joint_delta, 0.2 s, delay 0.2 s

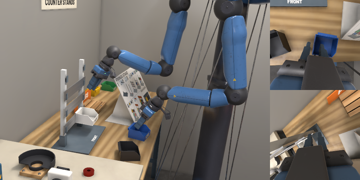R joints -1 1 111 -6 -84 55, 538 -231 215, 47 -10 -88, -73 -59 -33, 21. L joints -40 -20 108 0 -57 -1, 335 1 86, 38 -32 -87, -65 -76 0, 32. Torso joints 781. Base. Camera 825 1251 695, -32 -90 -30, -95 32 8

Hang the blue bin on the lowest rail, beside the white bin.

R590532448562538500500 L500498502500501500500
